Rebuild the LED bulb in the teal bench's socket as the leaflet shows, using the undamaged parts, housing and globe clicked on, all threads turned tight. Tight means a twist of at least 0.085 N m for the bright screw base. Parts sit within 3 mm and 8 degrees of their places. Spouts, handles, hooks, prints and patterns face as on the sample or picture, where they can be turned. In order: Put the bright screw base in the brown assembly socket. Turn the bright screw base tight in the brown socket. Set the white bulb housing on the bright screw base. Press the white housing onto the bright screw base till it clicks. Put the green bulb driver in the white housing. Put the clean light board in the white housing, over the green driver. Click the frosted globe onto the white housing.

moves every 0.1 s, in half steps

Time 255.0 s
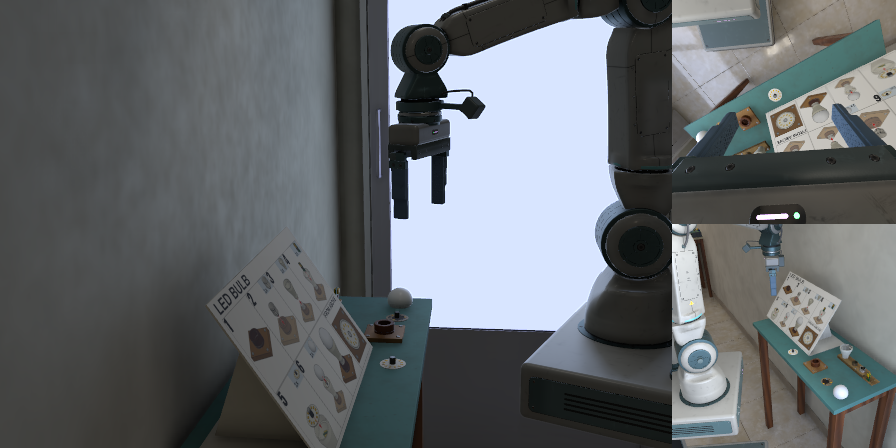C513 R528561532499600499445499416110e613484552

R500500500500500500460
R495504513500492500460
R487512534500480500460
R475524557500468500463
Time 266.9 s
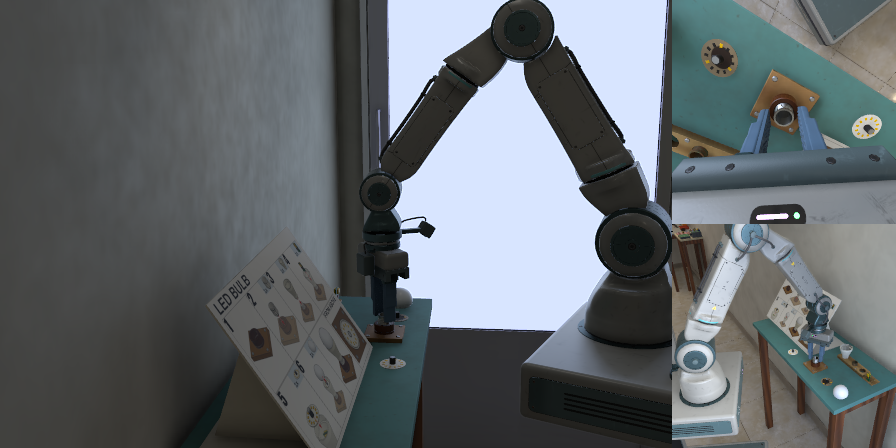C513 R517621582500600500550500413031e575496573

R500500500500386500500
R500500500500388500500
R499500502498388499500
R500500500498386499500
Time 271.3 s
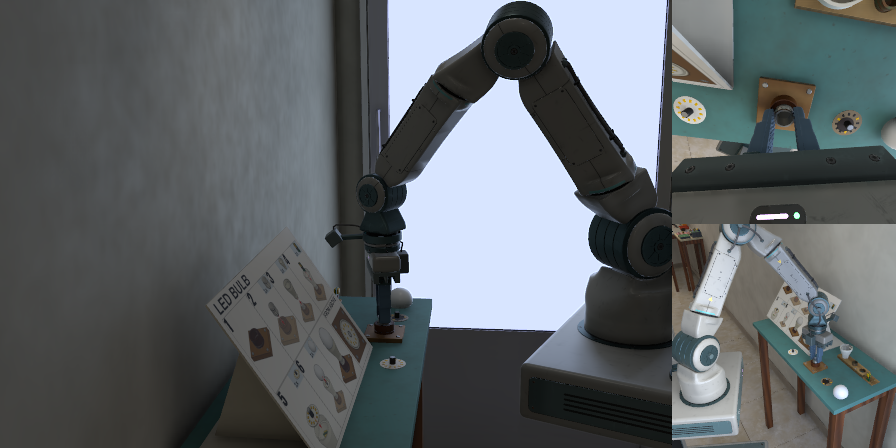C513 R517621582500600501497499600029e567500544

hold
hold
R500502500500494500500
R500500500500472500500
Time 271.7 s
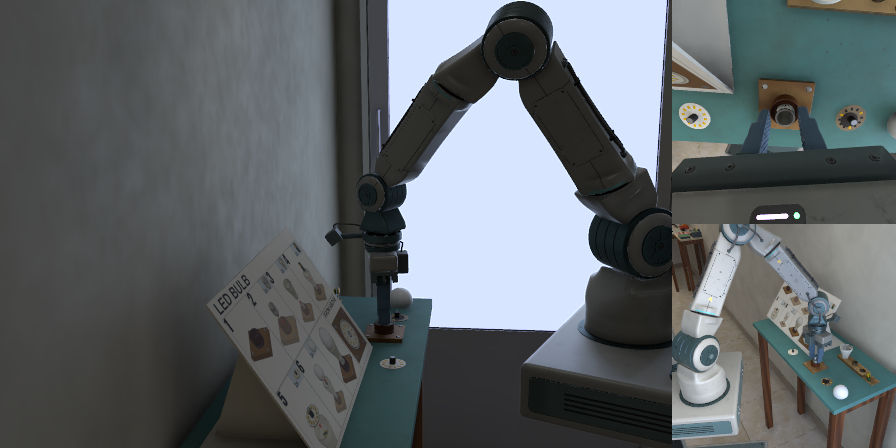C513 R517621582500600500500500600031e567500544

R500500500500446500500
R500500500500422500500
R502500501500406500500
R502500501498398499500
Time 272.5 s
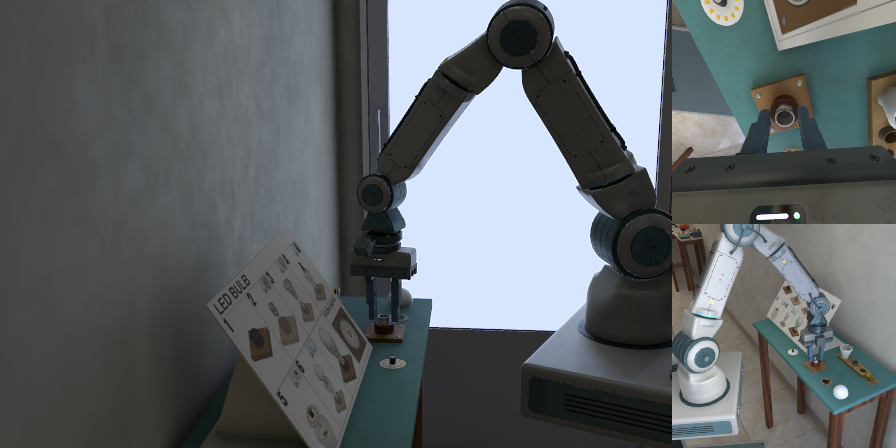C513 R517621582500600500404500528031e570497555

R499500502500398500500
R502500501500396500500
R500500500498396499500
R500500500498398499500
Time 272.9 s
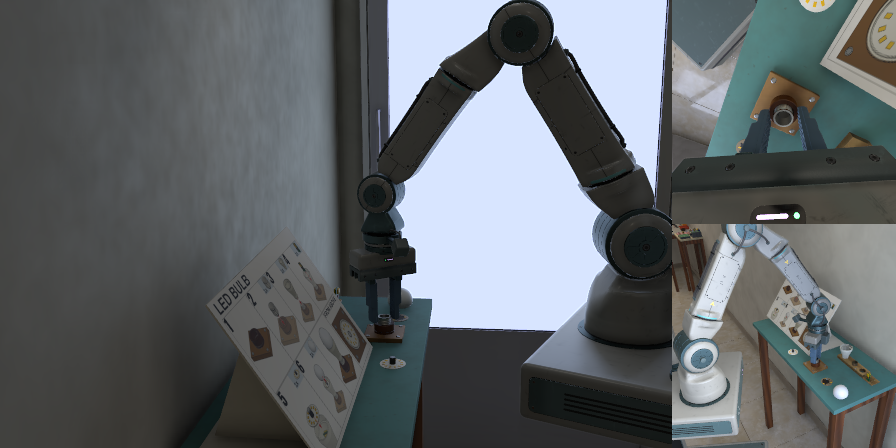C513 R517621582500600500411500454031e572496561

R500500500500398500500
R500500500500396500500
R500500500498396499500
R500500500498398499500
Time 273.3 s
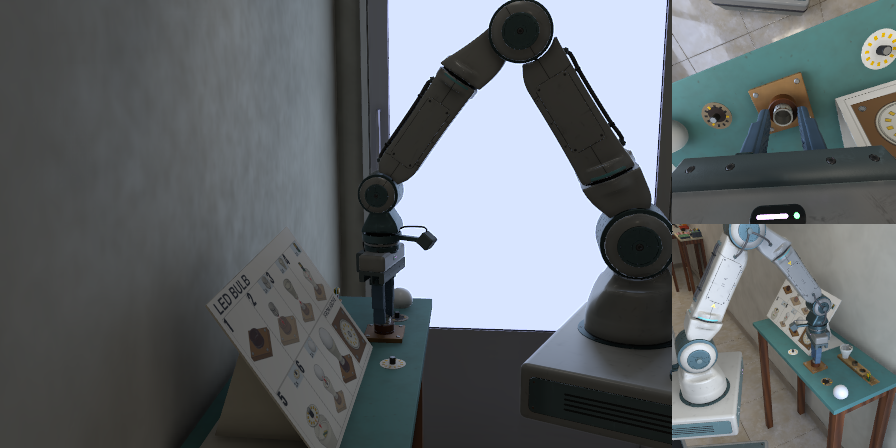C513 R517621582500600500468500405031e573496567

R500500500500398500500
R502500501500396500500
R502500501498396499500
R500500500498398499500
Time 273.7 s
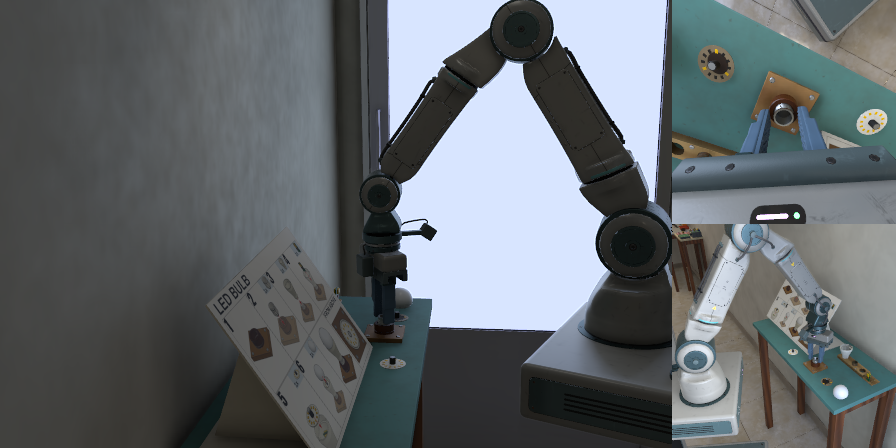C513 R517621582500600500542500409031e575497572

R500500500500402500500
R500500500500420500500
R500500500500444500500
R500500500500470500500
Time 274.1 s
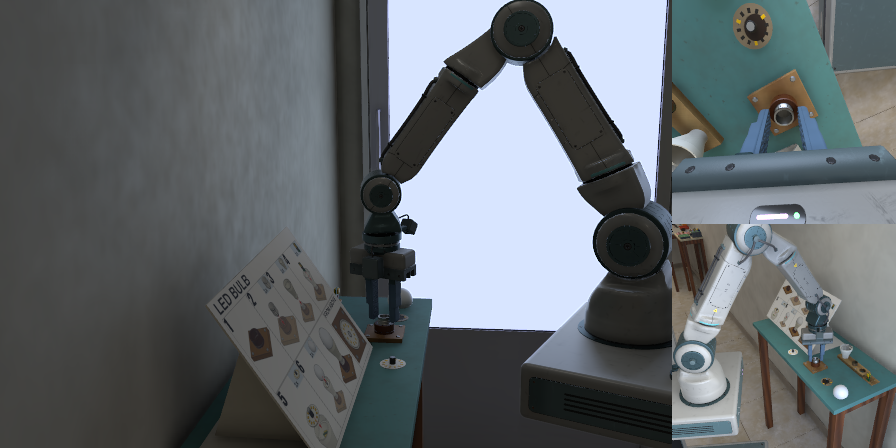C513 R517621582500600500585500448031e576497576

hold
hold
hold
R500500500500528500480
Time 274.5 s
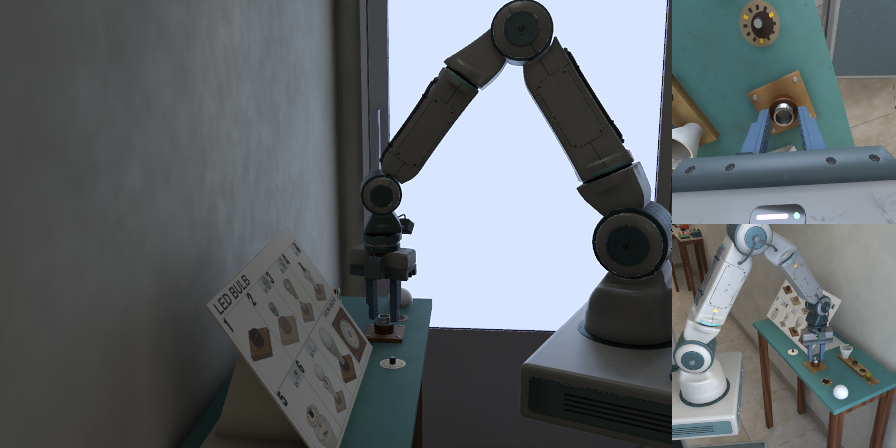C513 R517621582500600500588500452031e576497577

R500500500500556500500
R500500500500576500500
R500500500499586502500
R500500500502592501500
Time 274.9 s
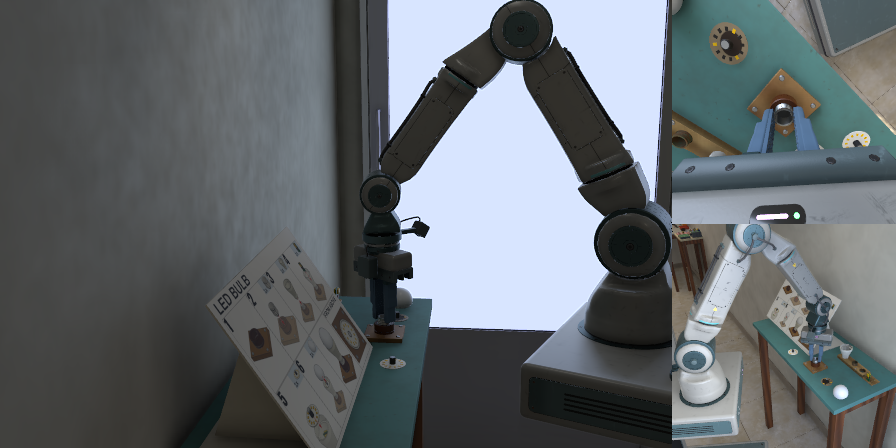C513 R517621582500600500553499415021e575497573

R500500500502592501500
R500500500502592501500
R500500500502592501500
R500500500502592501500
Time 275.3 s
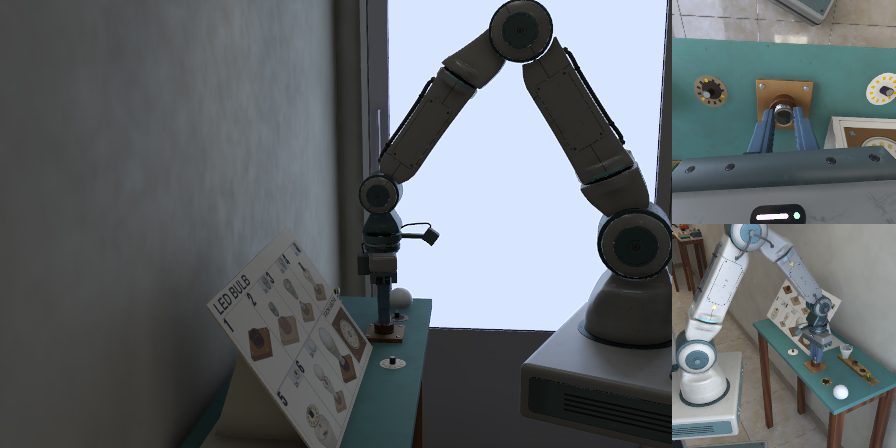C513 R517622582500600500488500401021e574496568

R500500500502592501500
R500500500501592498500
R500500500501592498500
R501500498503588499500
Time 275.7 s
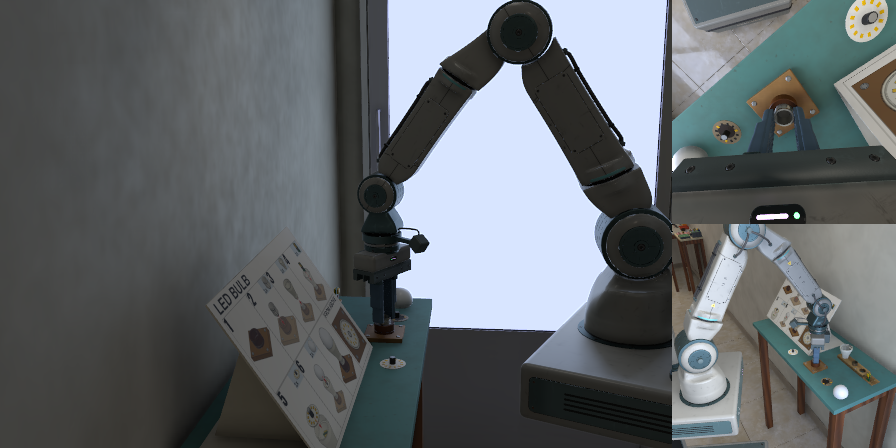C513 R517622582500600499428499431021e572496564

R501498498503584499500
R501498498501570498500
R501498498500556500500
R499498497500548500500
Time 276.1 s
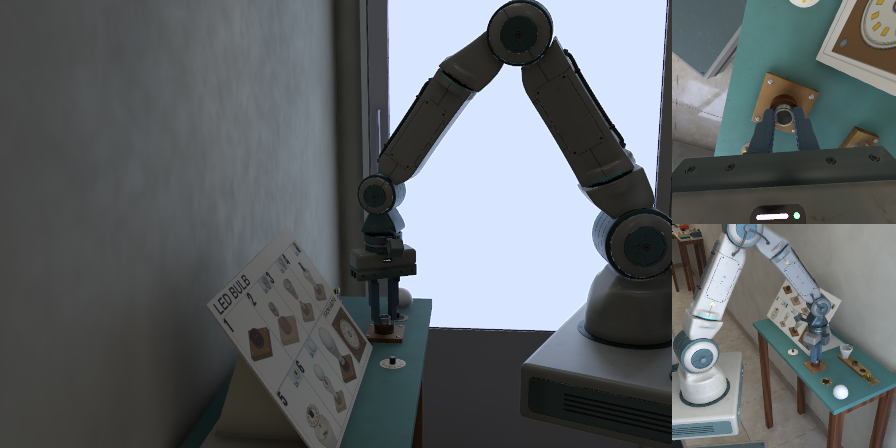C513 R517622582499600500403499476021e572497560

R499498497501546498500
R499498497501546498500
R499498497498546499500
R499498497498546499500
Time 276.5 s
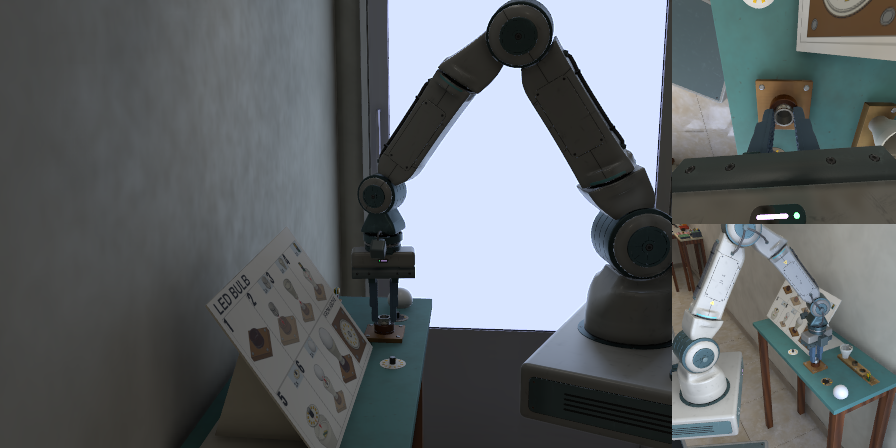C513 R517622582499600500401499511021e571497557

R499498497501546498500
R499498497501546498500
R499498497498548499500
R499498497498548499500
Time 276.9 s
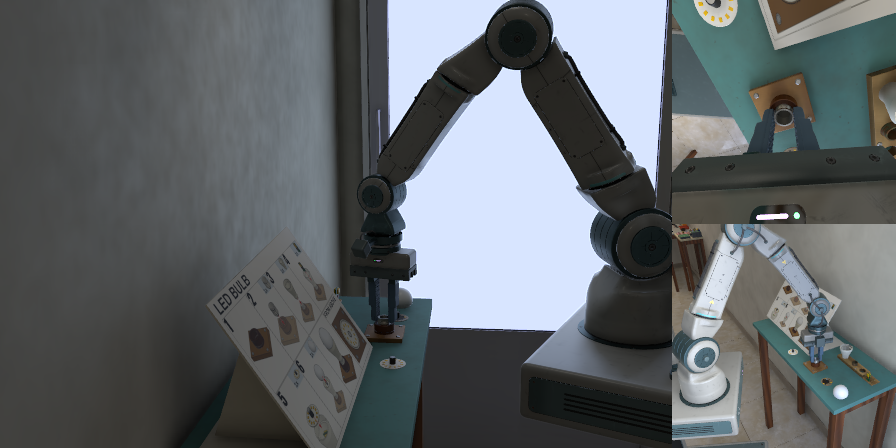C513 R517622582500600500410499544021e570497555

R499498497498546499500
R499498497498546499500
R499498497498544499500e492504480
R499498497500534500500
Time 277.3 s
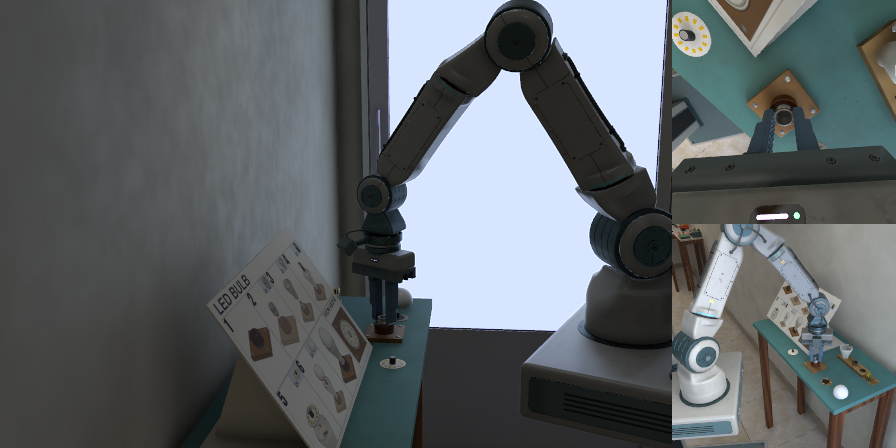C513 R517622582500600500430500572021e569498551

R500500500500500500500
hold
hold
hold
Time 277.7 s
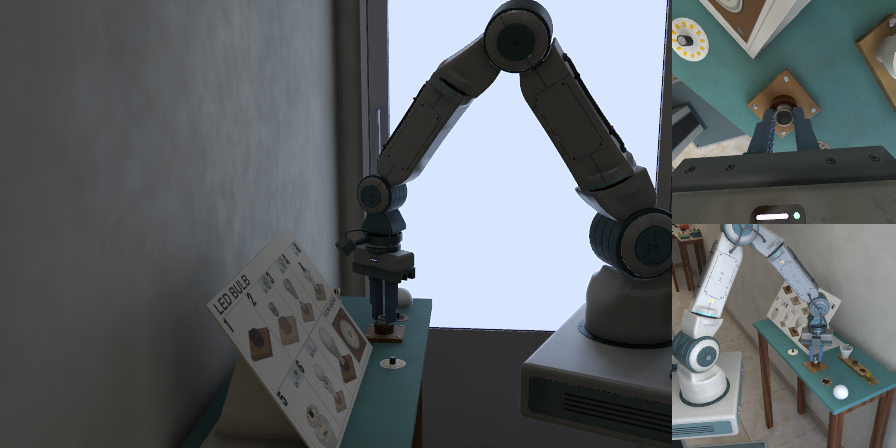C513 R517622582500600500431499572021e569498551

hold
R500500500500500500500
R500500500500508500500
R500500500500514500500
R500500500500512500500
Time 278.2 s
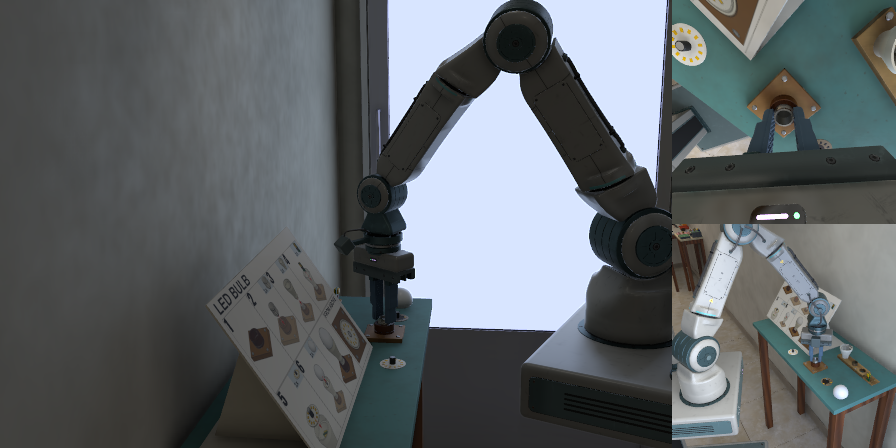C513 R517622582499600500435499576021e569498550

hold
hold
R500500500500502500514
hold
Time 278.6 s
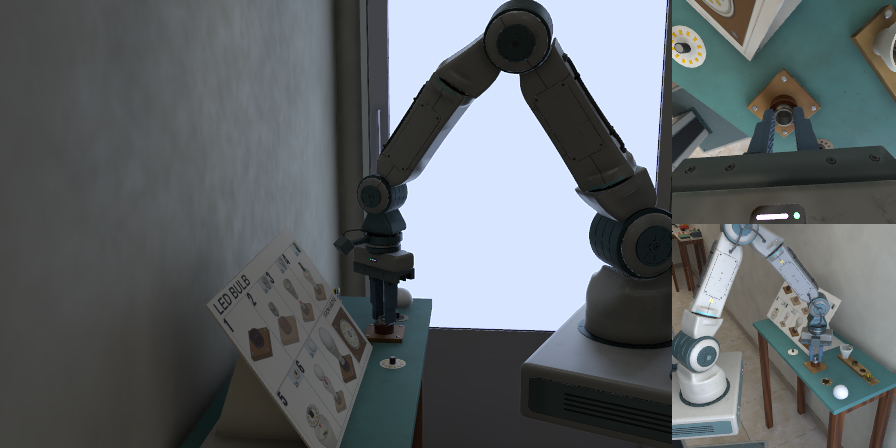C513 R517622582499600500436499577034e568498550

hold
hold
R500498500
R501488503
R499474506
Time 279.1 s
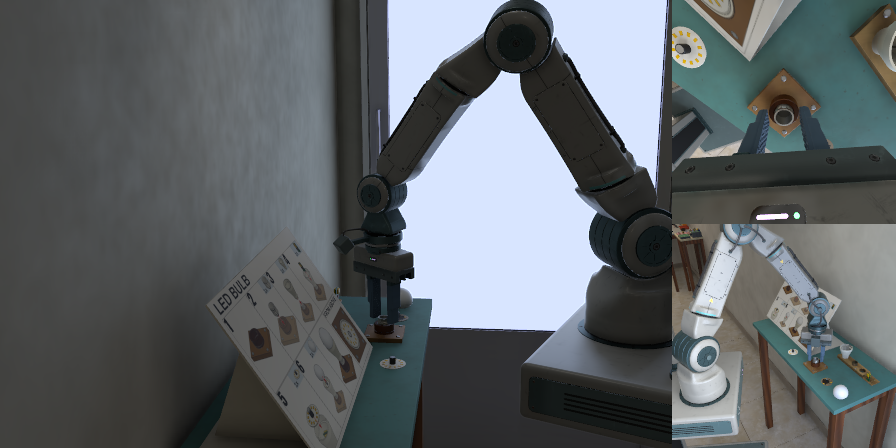C513 R517621582499600500436499577035e569498550

R493460517
R483452527498502499530
R465444536498504499500
R444440538500506500500
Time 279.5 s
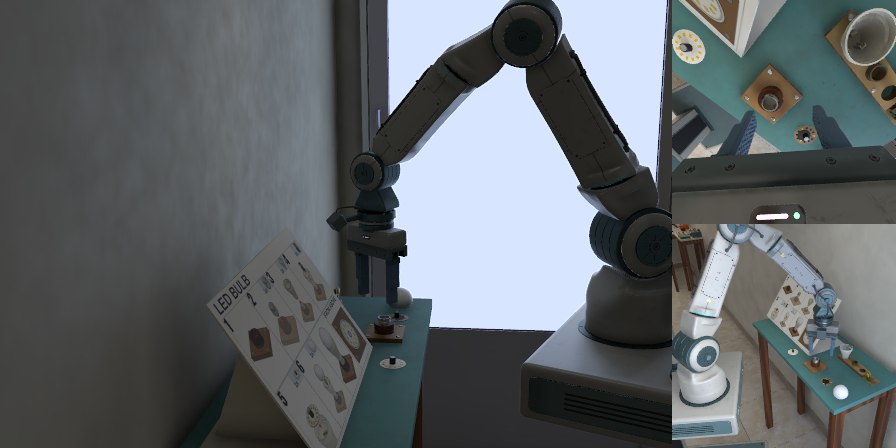C513 R513611587500600500437500578065e572496552

R427446536
R418458531501504498500
R416478522501506498500
R417496511500504500500
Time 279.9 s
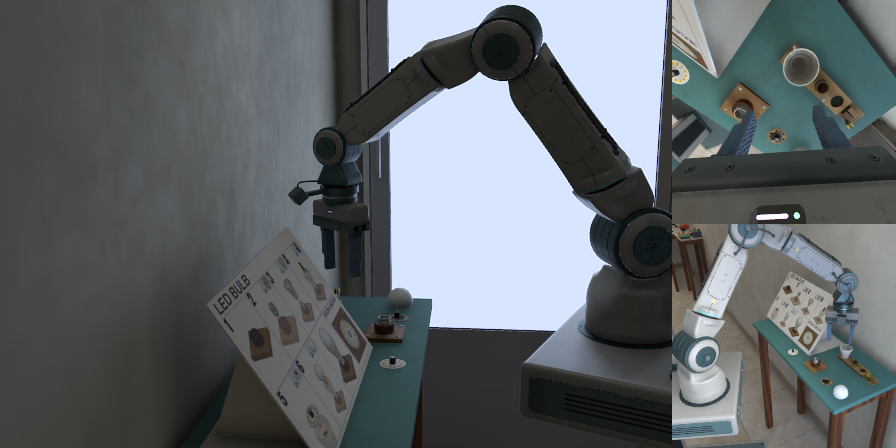C513 R496602594501600500440500580065e563502553

R435518500
R455534492499502502500
R477536488
R489526490500502500500
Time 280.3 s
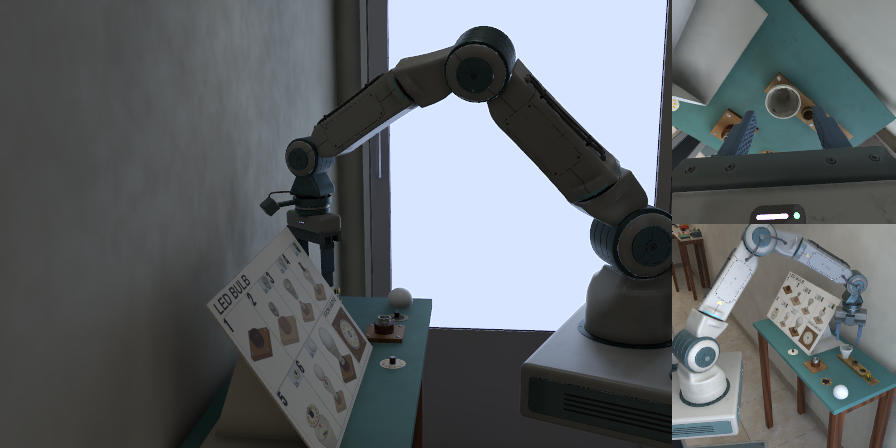C513 R486608593500600500441501581065e554509553

R497514496
hold
hold
hold
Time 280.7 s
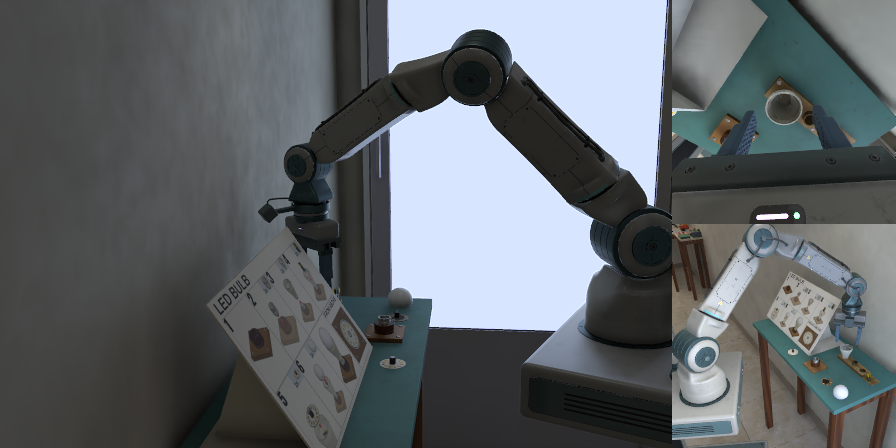C513 R486609592501600500442501581065e553510553

R502518501
R502538501
R502542501
R502532501
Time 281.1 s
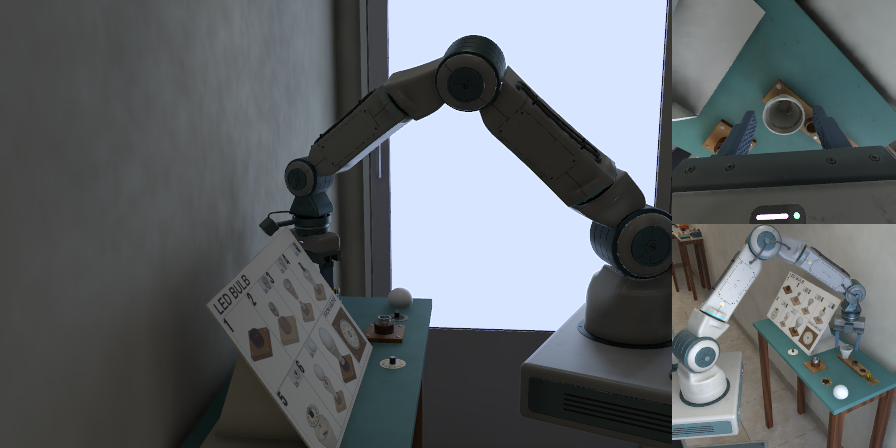C513 R486616592501600500442501581065e551512553

R500518500
hold
hold
R502498501502500501477
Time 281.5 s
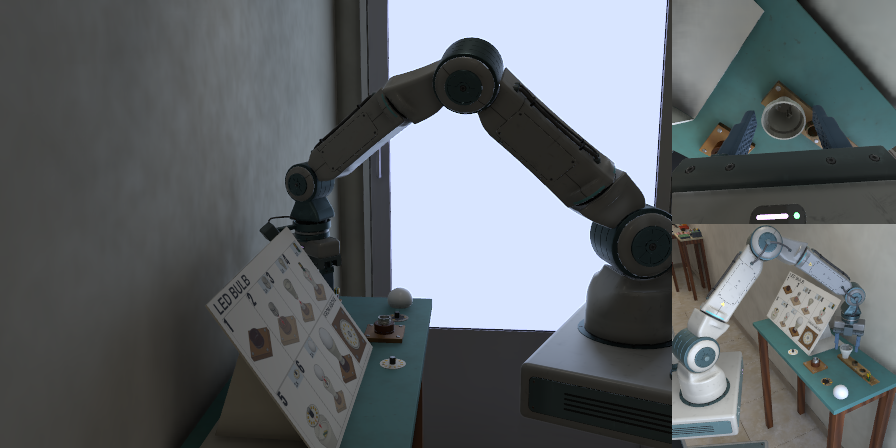C513 R486618592500600500442500581065e550513554

hold
R501500498
hold
R500500500
R500500500500500500493
hold
R500500500500500500504
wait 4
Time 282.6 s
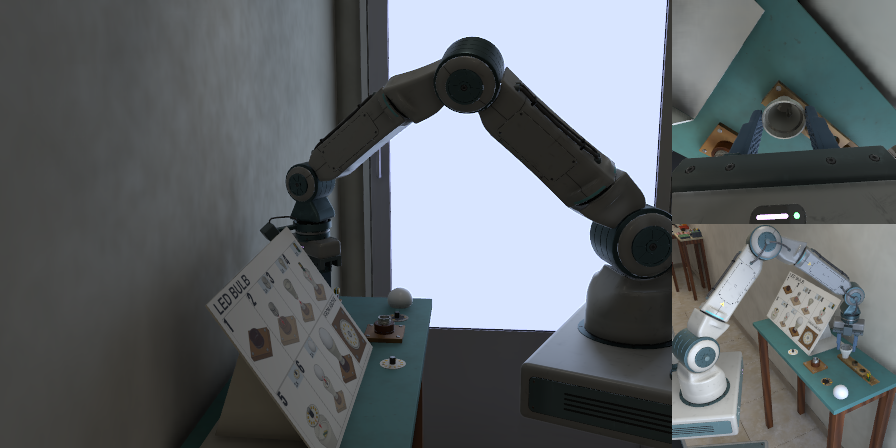C513 R486618592500600500442500581048e551512553

R501482503
R504462505
R519440510
R536430512
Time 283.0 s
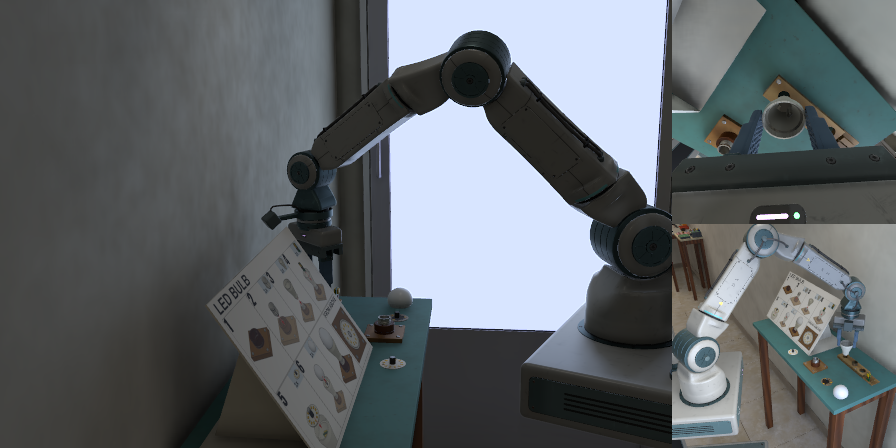C513 R487611593500600501442500581048e554509553

R563438506
R584454490498502499500
R597478474
R596500464
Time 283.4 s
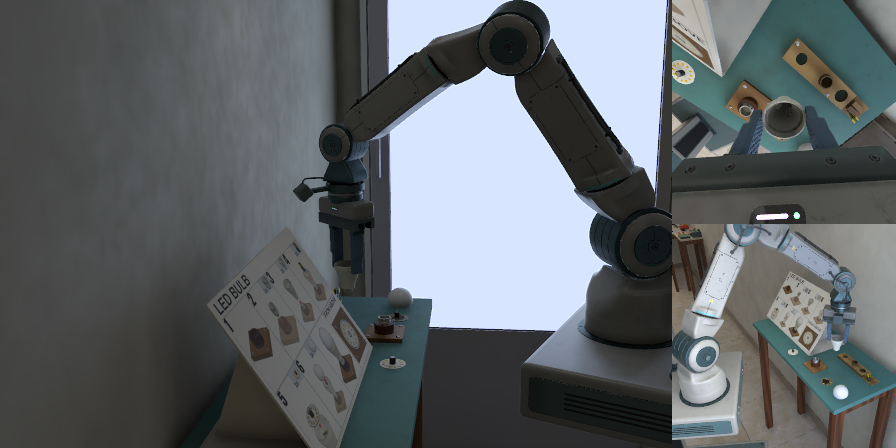C513 R504601592500600500442500582048e569498552

R579520458
R556528457
R529528466
R512522477
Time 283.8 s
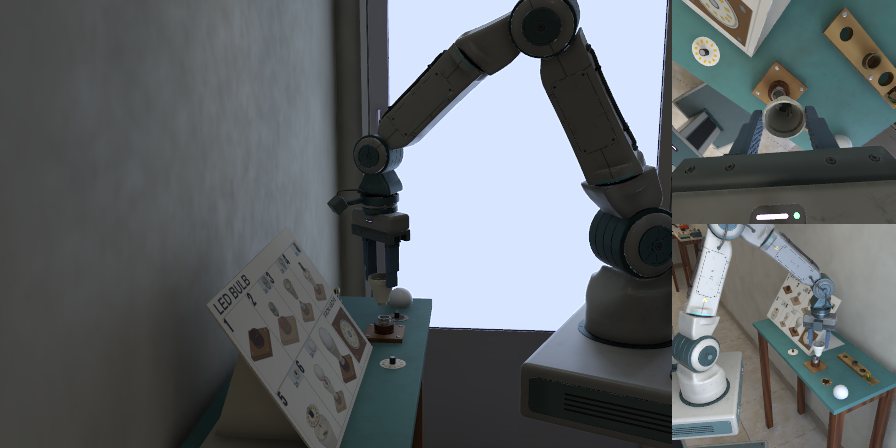C513 R516605583500600500442500582048e578493550

R502514488
hold
R500500500
hold
R500500500
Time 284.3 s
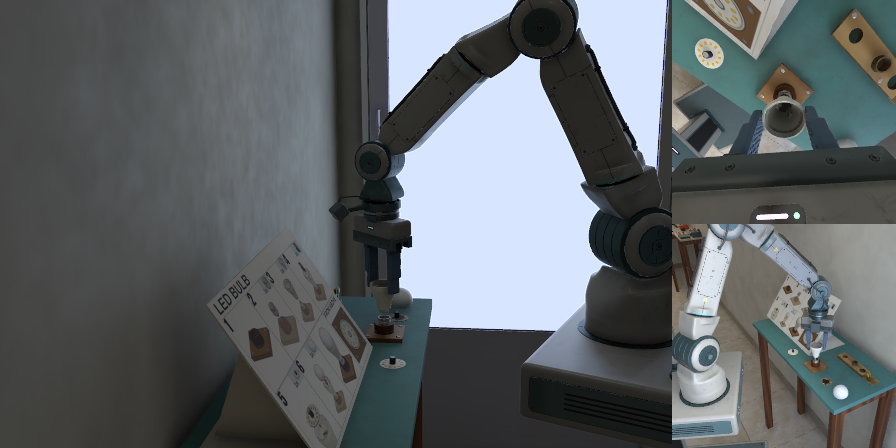C513 R517607582500600500442500582048e578493550

R500510500
R499518502
R499522502
R502518501
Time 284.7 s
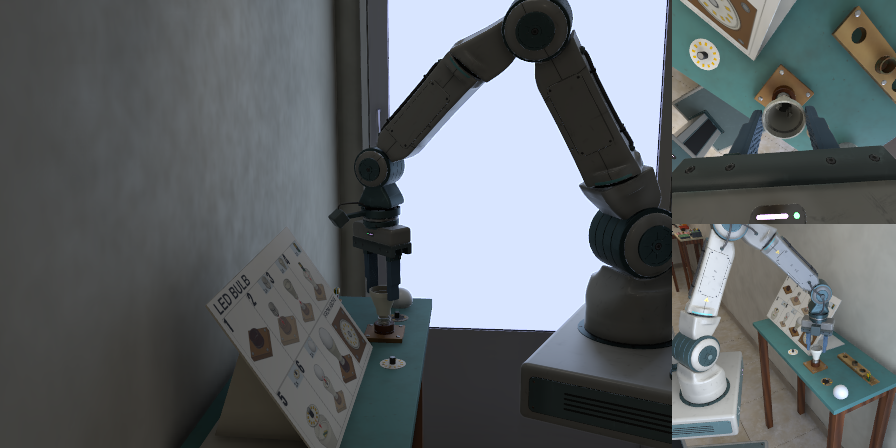C513 R516610582500600500443500582048e576494550

hold
R500508500
hold
hold
R500500500
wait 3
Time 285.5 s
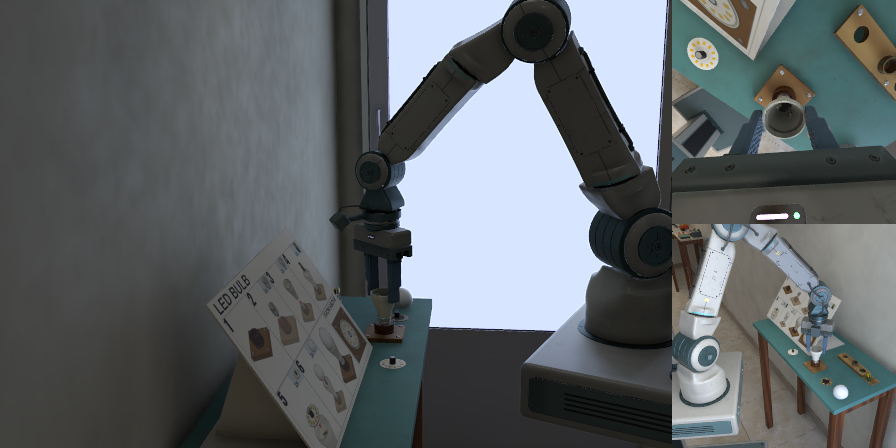C513 R517611582500600500442500582048e575495550

R500500500500500500510
R500500500500500500509
hold
hold
R500496500
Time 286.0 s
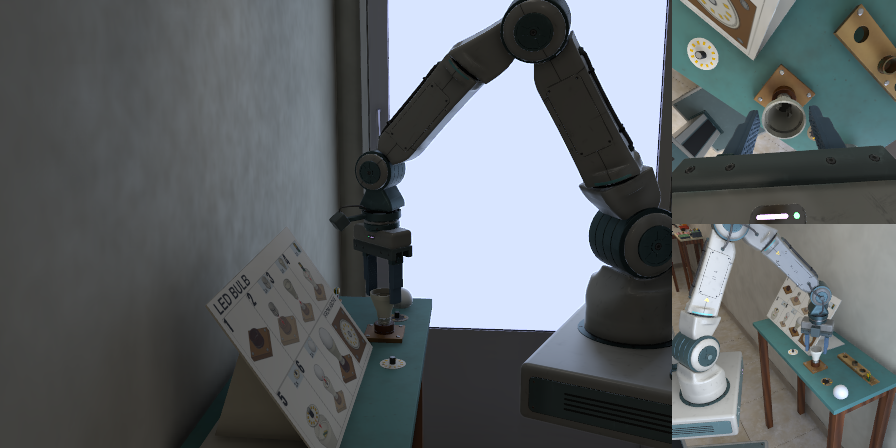C513 R517612582500600500443500582057e575495550

R500486500
R500480500
R502480501
R502486501
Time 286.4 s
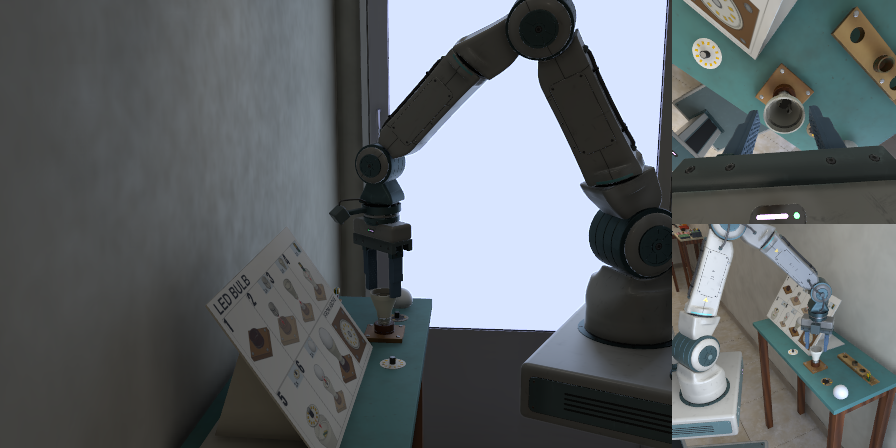C513 R517608582500600500442500582057e577493550

hold
R499498502
R499500502500500500480
R500500500
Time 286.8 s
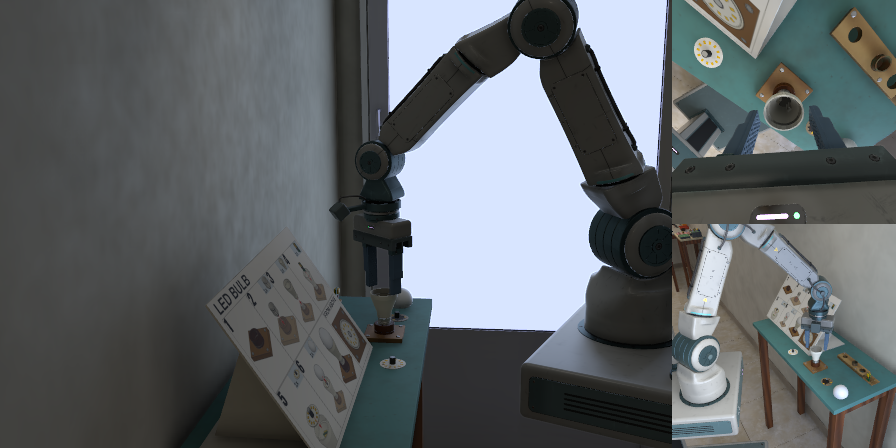C513 R517607582500600500442500582055e578493550

hold
hold
hold
R500508500
R500520500
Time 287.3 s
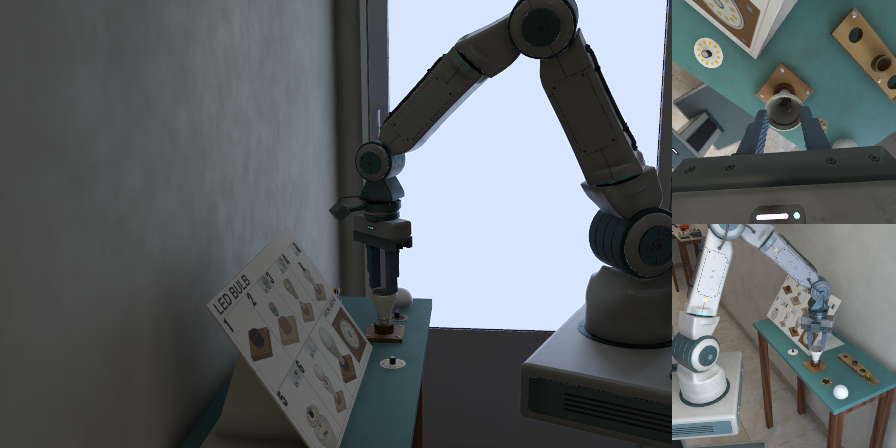C513 R517608582500600500442500582037e577493550

R500528500
R502532501
R502534501
R502534501
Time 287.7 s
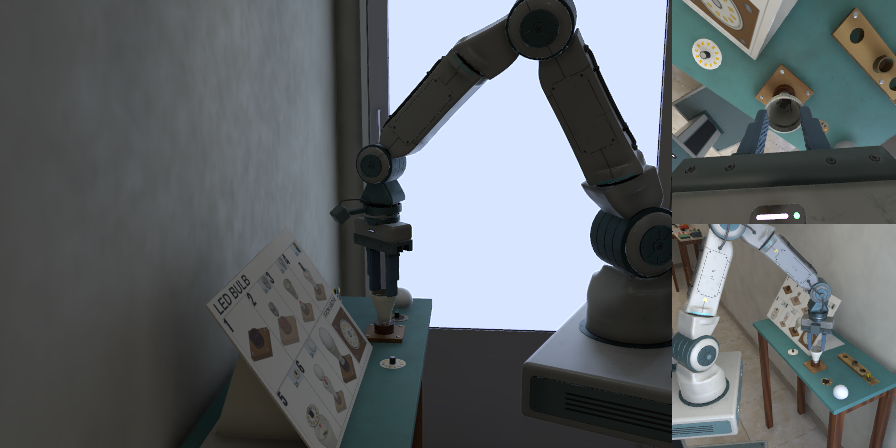C513 R517609582499600500443500582037e576494550

hold
hold
R502514501
R501496503501498498500
R498482508500494500500
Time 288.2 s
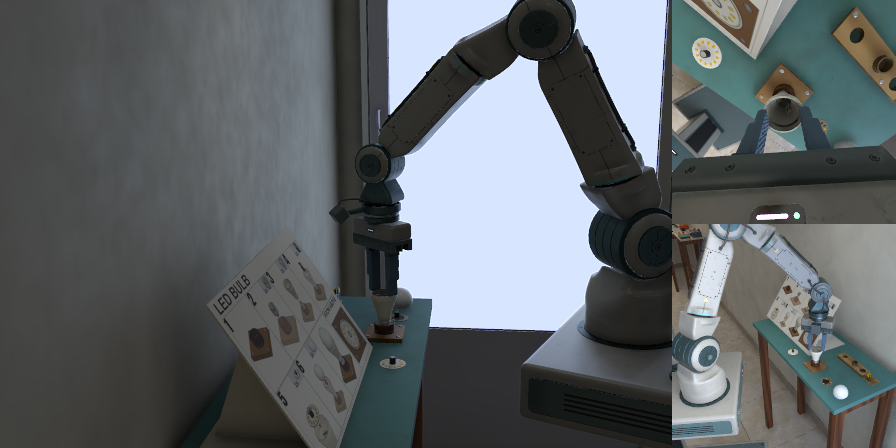C513 R517608582500600500442500581037e577494550

R492470519500490500486
R479474543500482500500
R467484566500474500500
R461496583500468500500
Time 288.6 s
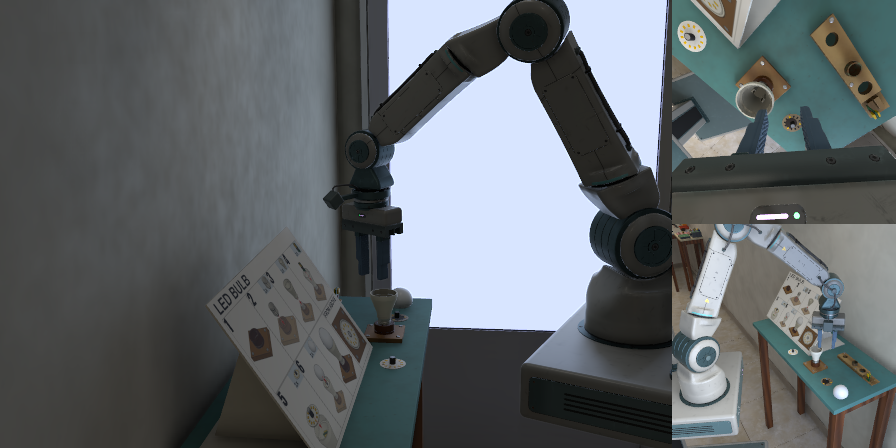C513 R512603593500600500430501571037e575495553

R459502591502464501500
R458510593501464503500
R458516593499464502500
R458522589500464500500
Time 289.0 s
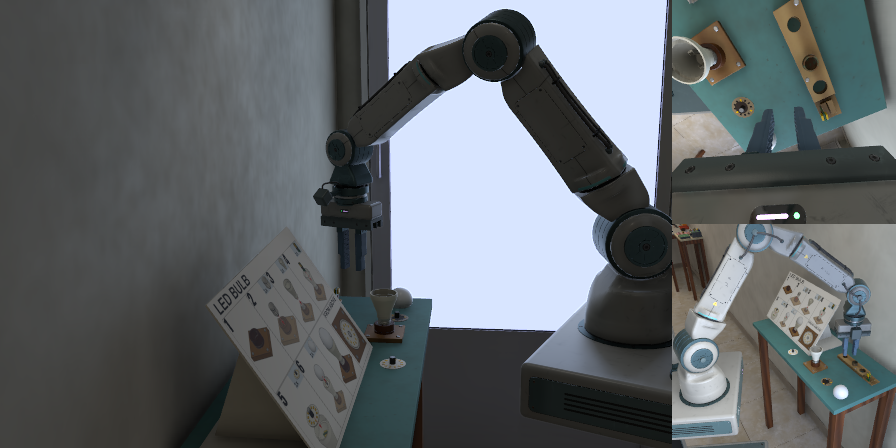C513 R503606613500600500414500550023e564502563

R461526583500466500500
R467530571502470501500
R476532555501476503500
R483530532501482503500
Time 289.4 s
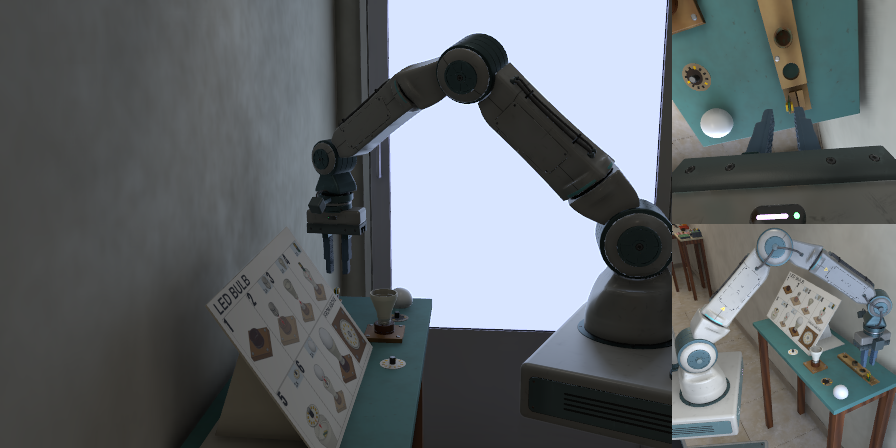C513 R496613626500600500405500532023e555511574

R491526518500488500500
hold
hold
R501500498
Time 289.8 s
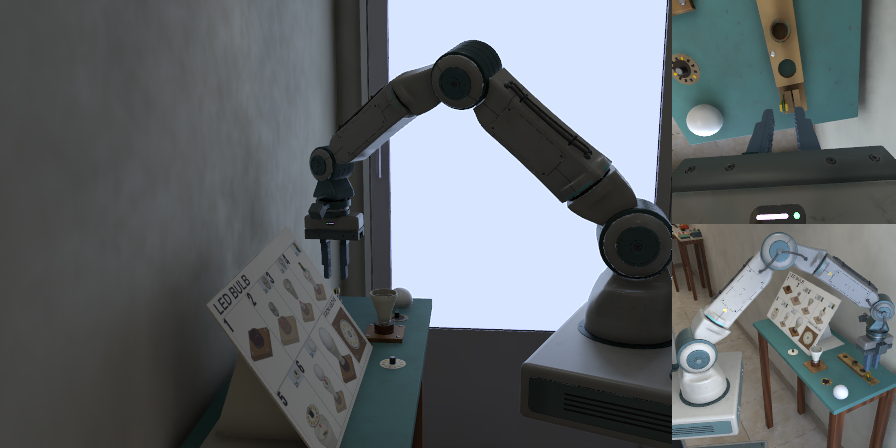C513 R496615628500600500404500528023e553513576

hold
hold
hold
R500514500
R500528500
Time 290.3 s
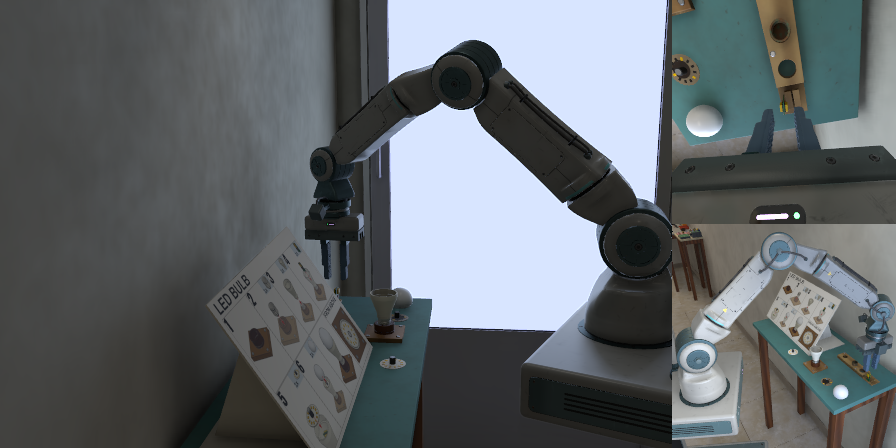C513 R496616628500600500404500528023e553513577

R500532500
R500524500
R502514501
hold
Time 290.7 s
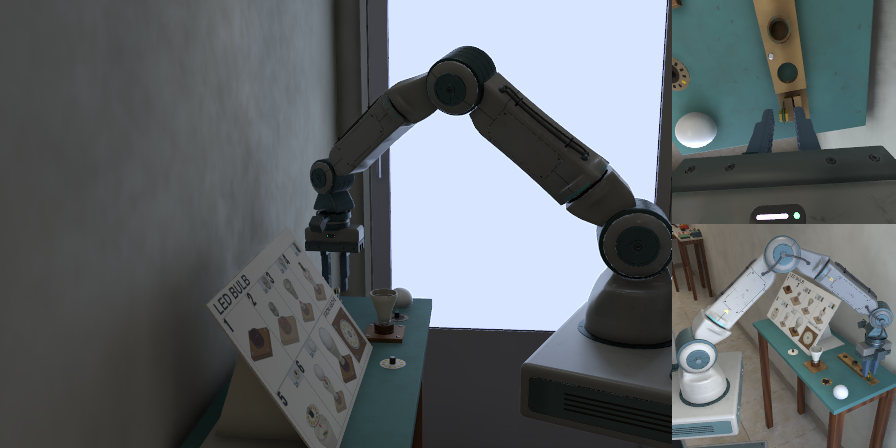C513 R496621628500600500404500528023e551516577

hold
R500498500500500500485
hold
hold
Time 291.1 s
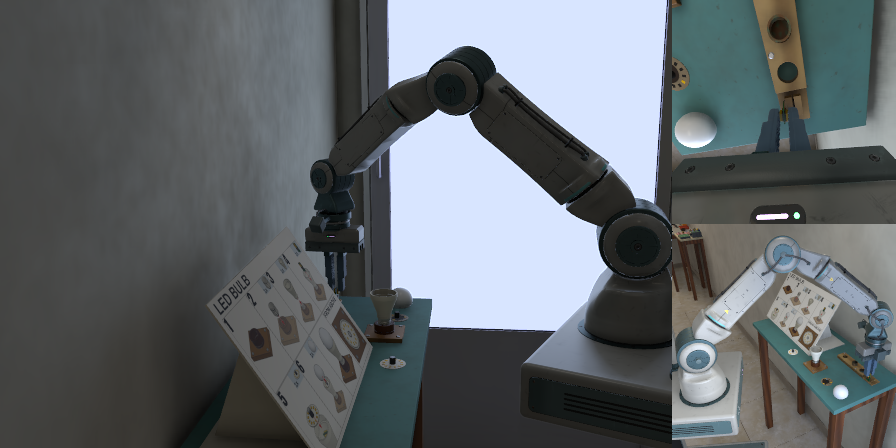C513 R496621628500600500404500528009e551516577

R500500500500500500497
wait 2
R501478498
R503456495500498500500
R514438473502496501500
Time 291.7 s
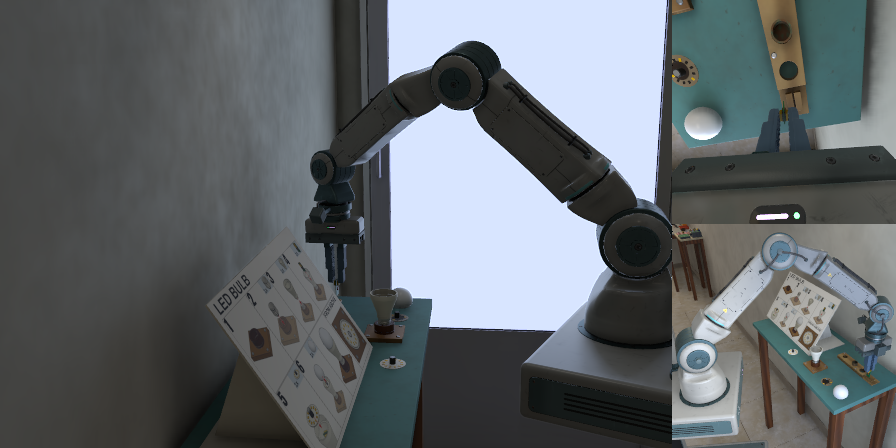C513 R496615627500600500404500527009e553513576

R525434448500496500500
R532438426500494500500
R538448416500494500500
R543456410500494500500
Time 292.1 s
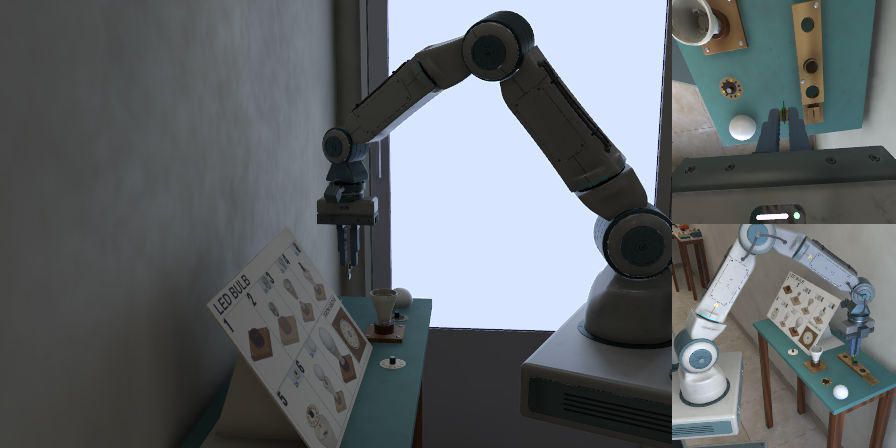C513 R503603611499600500403499523009e564502567

R544462408498494499500
R544470408498494499500
R542478407498494499500
R539486417
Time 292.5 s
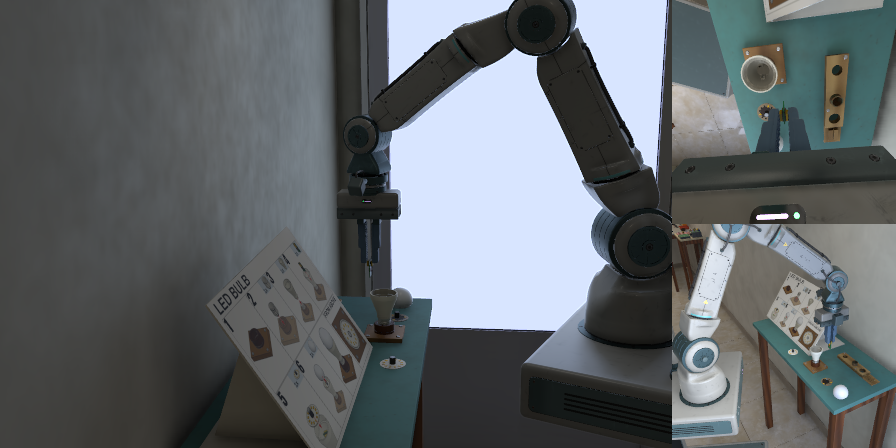C513 R512597591499600500402499519009e579493558

R532496431501496498500
R522506453
R513512471500498500500
R505510487
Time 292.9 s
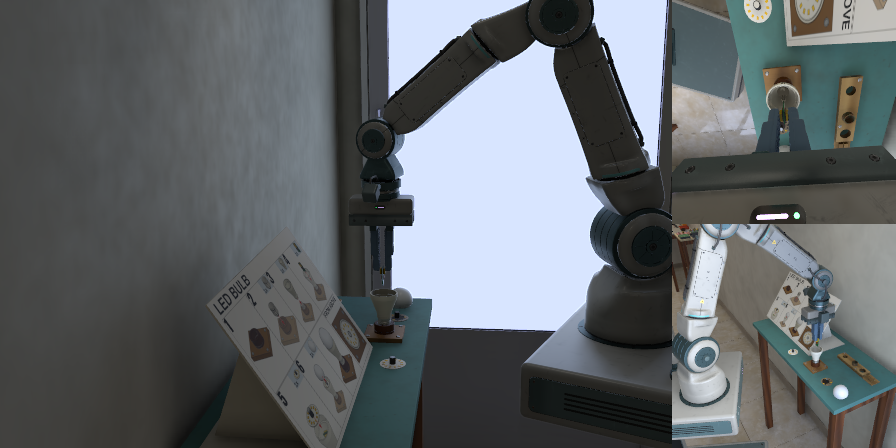C513 R517598582500600500402500517009e585490555

R502504496
R500502500498500499500
hold
hold
